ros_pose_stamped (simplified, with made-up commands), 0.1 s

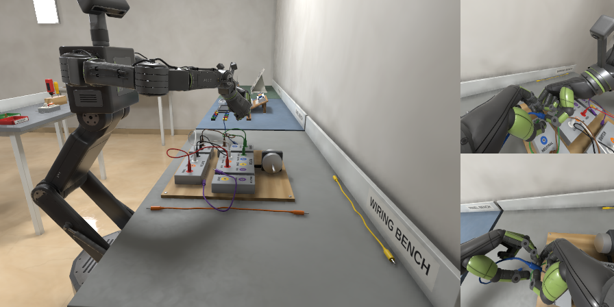R 559 37 166, -27 71 -66, 92 0 -38, 0, tips 17 35 106, 19 56 108, 6 45 63, -10 43 56, -22 42 51. L 563 49 188, -12 -71 -69, -96 25 -9, 22, tips 15 -28 124, 23 -65 125, 6 -65 125, -10 -40 66, -22 -39 59. Base. Camera 608 -1152 407, -6 94 -33, 100 7 0
right_pose: {position: {x: 0.5586, y: 0.0373, z: 0.1664}, orientation: {x: -0.695, y: -0.588, z: -0.138, w: 0.391}}
right_gripper: {position: 0.0003}
right_thumb: {thumb_x: 0.0174, thumb_y: 0.0348, thumb_z: 0.1058}
right_index: {index_x: 0.0187, index_y: 0.0555, index_z: 0.1075}
right_middle: {middle_x: 0.0065, middle_y: 0.0446, middle_z: 0.0629}
right_ring: {ring_x: -0.0101, ring_y: 0.0432, ring_z: 0.0558}
right_little: {little_x: -0.0220, little_y: 0.0422, little_z: 0.0507}
left_pose: {position: {x: 0.5631, y: 0.0489, z: 0.1875}, orientation: {x: 0.548, y: -0.739, z: 0.270, w: 0.283}}
left_gripper: {position: 0.0218}
left_thumb: {thumb_x: 0.0148, thumb_y: -0.0285, thumb_z: 0.1243}
left_index: {index_x: 0.0235, index_y: -0.0652, index_z: 0.1255}
left_middle: {middle_x: 0.0063, middle_y: -0.0654, middle_z: 0.1252}
left_ring: {ring_x: -0.0097, ring_y: -0.0400, ring_z: 0.0657}
left_little: {little_x: -0.0215, little_y: -0.0392, little_z: 0.0592}
base: {forward: 0.0000, left: 0.0000, turn_left: 0.000}

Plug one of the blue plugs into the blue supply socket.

right_gripper: {position: 0.0000}
right_thumb: {thumb_x: 0.0186, thumb_y: 0.0431, thumb_z: 0.1022}
right_index: {index_x: 0.0207, index_y: 0.0457, index_z: 0.1015}
right_middle: {middle_x: 0.0065, middle_y: 0.0446, middle_z: 0.0628}
right_ring: {ring_x: -0.0104, ring_y: 0.0426, ring_z: 0.0561}
right_little: {little_x: -0.0216, little_y: 0.0422, little_z: 0.0506}
left_pose: {position: {x: 0.5632, y: 0.0487, z: 0.1875}, orientation: {x: 0.547, y: -0.740, z: 0.270, w: 0.283}}
left_gripper: {position: 0.0202}
left_thumb: {thumb_x: 0.0148, thumb_y: -0.0310, thumb_z: 0.1242}
left_index: {index_x: 0.0235, index_y: -0.0628, index_z: 0.1255}
left_middle: {middle_x: 0.0063, middle_y: -0.0630, middle_z: 0.1252}
left_ring: {ring_x: -0.0098, ring_y: -0.0400, ring_z: 0.0654}
left_little: {little_x: -0.0214, little_y: -0.0392, little_z: 0.0593}
base: {forward: 0.0000, left: -0.0001, turn_left: 0.000}
